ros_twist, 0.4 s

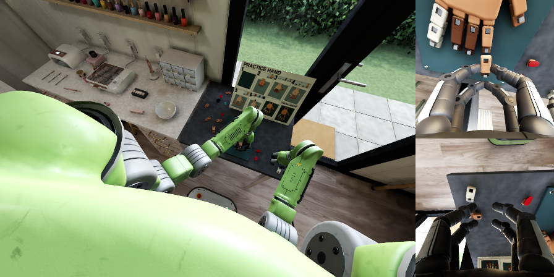R 441 -251 59, 15 2 -99, 0 100 2, 27, tips 19 -21 146, 18 21 146, -18 21 147, -18 -21 147. L 454 -35 55, -13 -6 -99, 26 -96 2, 12, tips 19 15 146, 18 -13 146, -18 -5 146, -18 4 146. Base. Camera 91 22 801, 41 17 -90, 38 -93 0

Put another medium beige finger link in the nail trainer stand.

right_twist: {linear: {x: -0.013, y: -0.071, z: -0.025}, angular: {x: -0.02, y: 0.02, z: -0.56}}
right_gripper: {position: 0.026}
right_thumb: {thumb_x: 0.000, thumb_y: 0.000, thumb_z: 0.000}
right_index: {index_x: 0.000, index_y: 0.000, index_z: 0.000}
right_middle: {middle_x: 0.000, middle_y: 0.000, middle_z: 0.000}
right_ring: {ring_x: 0.000, ring_y: 0.000, ring_z: 0.000}
left_twist: {linear: {x: 0.000, y: -0.005, z: -0.018}, angular: {x: -0.01, y: 0.01, z: -0.04}}
left_gripper: {position: 0.000}
left_thumb: {thumb_x: 0.000, thumb_y: 0.000, thumb_z: 0.000}
left_index: {index_x: 0.000, index_y: 0.000, index_z: 0.000}
left_middle: {middle_x: 0.000, middle_y: 0.000, middle_z: 0.000}
left_ring: {ring_x: 0.000, ring_y: 0.000, ring_z: 0.000}
cmd_vel: {linear: {x: 0.000, y: 0.000}, angular: {z: 0.000}}
